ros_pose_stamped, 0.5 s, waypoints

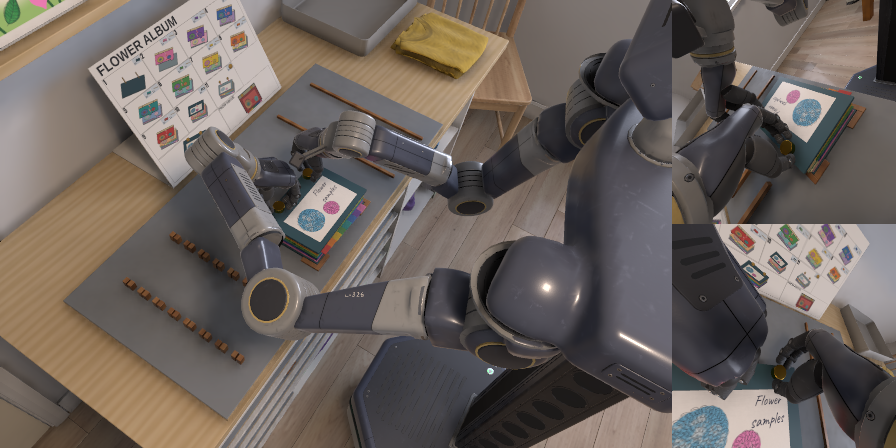R 538 -62 84, 1 1 -100, 91 -41 0, 22, tips 14 27 124, 24 65 125, 6 63 125, -10 41 57, -22 41 52. L 537 51 83, 0 0 -100, 44 90 0, 23, tips 14 -29 124, 24 -66 125, 7 -66 125, -10 -41 56, -22 -42 51. Base. Camera 162 547 941, 24 -51 -83, -85 -53 7
right_pose: {position: {x: 0.5379, y: -0.0618, z: 0.0844}, orientation: {x: -0.839, y: -0.544, z: -0.005, w: 0.001}}
right_gripper: {position: 0.0225}
right_thumb: {thumb_x: 0.0141, thumb_y: 0.0266, thumb_z: 0.1241}
right_index: {index_x: 0.0241, index_y: 0.0651, index_z: 0.1251}
right_middle: {middle_x: 0.0064, middle_y: 0.0631, middle_z: 0.1254}
right_ring: {ring_x: -0.0097, ring_y: 0.0414, ring_z: 0.0567}
right_little: {little_x: -0.0224, little_y: 0.0412, little_z: 0.0517}
left_pose: {position: {x: 0.5368, y: 0.0509, z: 0.0832}, orientation: {x: -0.225, y: -0.974, z: 0.000, w: 0.000}}
left_gripper: {position: 0.0227}
left_thumb: {thumb_x: 0.0136, thumb_y: -0.0286, thumb_z: 0.1243}
left_index: {index_x: 0.0243, index_y: -0.0662, index_z: 0.1250}
left_middle: {middle_x: 0.0066, middle_y: -0.0663, middle_z: 0.1250}
left_ring: {ring_x: -0.0101, ring_y: -0.0413, ring_z: 0.0563}
left_little: {little_x: -0.0218, little_y: -0.0418, little_z: 0.0509}
base: {forward: 0.0000, left: 0.0000, turn_left: 0.000}

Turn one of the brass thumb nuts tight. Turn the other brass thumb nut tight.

right_pose: {position: {x: 0.5382, y: -0.0614, z: 0.0842}, orientation: {x: -0.619, y: -0.786, z: 0.000, w: 0.000}}
right_gripper: {position: 0.0342}
right_thumb: {thumb_x: 0.0144, thumb_y: 0.0222, thumb_z: 0.1241}
right_index: {index_x: 0.0241, index_y: 0.0711, index_z: 0.1251}
right_middle: {middle_x: 0.0064, middle_y: 0.0713, middle_z: 0.1254}
right_ring: {ring_x: -0.0096, ring_y: 0.0399, ring_z: 0.0643}
right_little: {little_x: -0.0208, little_y: 0.0382, little_z: 0.0567}
left_pose: {position: {x: 0.5359, y: 0.0506, z: 0.0829}, orientation: {x: 0.108, y: -0.994, z: -0.003, w: 0.003}}
left_gripper: {position: 0.0337}
left_thumb: {thumb_x: 0.0146, thumb_y: -0.0226, thumb_z: 0.1243}
left_index: {index_x: 0.0243, index_y: -0.0712, index_z: 0.1250}
left_middle: {middle_x: 0.0065, middle_y: -0.0713, middle_z: 0.1250}
left_ring: {ring_x: -0.0100, ring_y: -0.0398, ring_z: 0.0642}
left_little: {little_x: -0.0207, little_y: -0.0385, little_z: 0.0568}
base: {forward: 0.0000, left: 0.0001, turn_left: 0.000}
